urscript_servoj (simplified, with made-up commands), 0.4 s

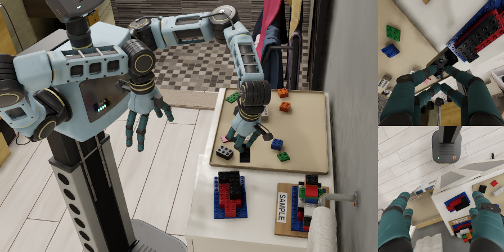R joints 157 28 -124 117 -36 77 153, 338 -85 285, 0 0 -100, 0 100 0, 112, tips 19 -66 131, 19 66 131, -19 66 131, -19 -66 131. L joints 103 28 -108 81 -68 93 -56, 481 141 118, -25 7 -97, -28 -96 0, 14, tips 19 15 131, 19 -15 131, -19 -6 128, -19 6 128. Torso joints 795. Base. Camera 984 -759 1062, -47 61 -64, 83 55 -8
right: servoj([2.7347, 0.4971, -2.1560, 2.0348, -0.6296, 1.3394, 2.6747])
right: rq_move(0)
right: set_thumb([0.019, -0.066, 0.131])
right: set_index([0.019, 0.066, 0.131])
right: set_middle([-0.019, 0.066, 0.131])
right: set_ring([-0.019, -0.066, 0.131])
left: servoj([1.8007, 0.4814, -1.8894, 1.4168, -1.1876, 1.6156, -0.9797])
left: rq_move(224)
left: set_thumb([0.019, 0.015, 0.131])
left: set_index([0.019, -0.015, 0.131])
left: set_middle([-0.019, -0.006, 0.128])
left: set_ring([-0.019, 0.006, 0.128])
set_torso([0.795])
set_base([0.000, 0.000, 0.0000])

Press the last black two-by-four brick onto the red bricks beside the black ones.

right: servoj([2.7336, 0.4973, -2.1567, 2.0373, -0.6307, 1.3358, 2.6756])
left: servoj([1.7556, 0.1970, -1.8603, 1.2383, -1.1322, 1.5886, -0.8302])
left: rq_move(255)
left: set_thumb([0.019, 0.004, 0.127])
left: set_index([0.019, 0.002, 0.124])
left: set_middle([-0.019, 0.002, 0.124])
left: set_ring([-0.019, -0.001, 0.125])
set_torso([0.796])
set_base([0.000, 0.000, 0.0003])
